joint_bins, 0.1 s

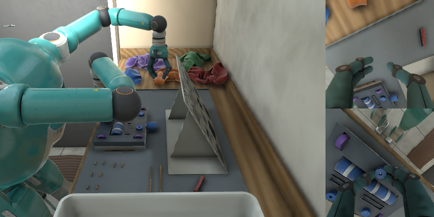R joints 109 19 -71 115 86 -95 -15, 286 89 62, 0 0 -100, -68 73 0, 16, tips 0 -17 145, 12 17 146, -12 15 146. L joints 108 91 -78 102 -77 87 8, 497 360 134, 0 -1 -100, 89 -45 1, 30, tips 0 24 145, 12 -23 146, -12 -22 146. Torso joints 401. Base. Camera 490 -807 606, 2 87 -49, 100 -2 0

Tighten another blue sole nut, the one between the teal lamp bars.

127 127 129 128 127 126 173 3 128 128 128 128 128 128 128 128 128 128 128 128 128 128 128 128 60 128 128 128 128 128 128 128 128 128 128 128 128 128
